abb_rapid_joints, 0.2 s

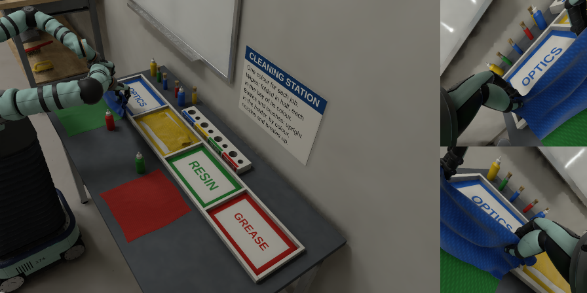R joints 103 50 -96 101 -144 69 -106, 594 -87 69, 0 7 -100, 100 -4 0, 0, tips 13 33 104, 18 45 105, 3 42 105. L joints 102 49 -90 97 78 -75 102, 606 81 88, 0 0 -100, -100 3 0, 0, tips 12 -31 105, 18 -43 106, 3 -42 105. Torso joints 171. Base. Camera 95 -1402 1066, 47 56 -68, 80 -60 7
T_ROB_R: MoveAbsJ [103.1,50.2,-96.4,101.1,-144.4,69.4,-106.2], vmax, fine, tool0;
T_ROB_R: g_MoveTo 0.0;
T_ROB_R: Set_thumb [12.7,32.7,104.2];
T_ROB_R: Set_index [17.8,45.1,105.4];
T_ROB_R: Set_middle [3.3,42.2,105.3];
T_ROB_L: MoveAbsJ [101.8,48.5,-90.4,97.4,78.1,-74.8,102.5], vmax, fine, tool0;
T_ROB_L: g_MoveTo 0.0;
T_ROB_L: Set_thumb [12.4,-30.8,104.7];
T_ROB_L: Set_index [17.6,-42.8,105.6];
T_ROB_L: Set_middle [3.3,-42.2,105.4];
Set_torso [171.4];
Set_base [0.0,0.0,0.0];

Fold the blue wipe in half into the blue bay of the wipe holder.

T_ROB_R: MoveAbsJ [102.1,48.8,-96.2,97.0,-143.5,67.3,-107.7], vmax, fine, tool0;
T_ROB_R: Set_thumb [12.0,33.6,104.0];
T_ROB_R: Set_index [18.1,44.1,105.2];
T_ROB_R: Set_middle [3.4,41.6,105.0];
T_ROB_L: MoveAbsJ [100.5,46.4,-90.0,92.1,77.3,-72.5,98.8], vmax, fine, tool0;
T_ROB_L: Set_thumb [12.7,-33.8,103.9];
T_ROB_L: Set_index [17.4,-41.1,105.0];
T_ROB_L: Set_middle [3.4,-42.3,105.1];
